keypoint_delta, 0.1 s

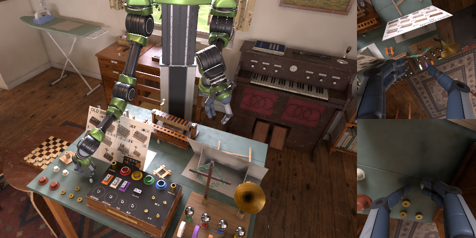R -463 1080 815, 4 100 0, 100 -4 -3, 21, tips 0 -20 146, 12 19 147, -12 19 147. L 176 594 733, 5 100 -2, 63 -5 -78, 44, tips 0 31 145, 12 -31 147, -12 -30 147. Base. Camera 1133, 2 64 77, 100 -3 0

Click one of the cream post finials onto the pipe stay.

R506504493504500501495500501t500500500i500500500m500499500 L500500500497501503503500496t500500500i500500499m500500500 B500500500
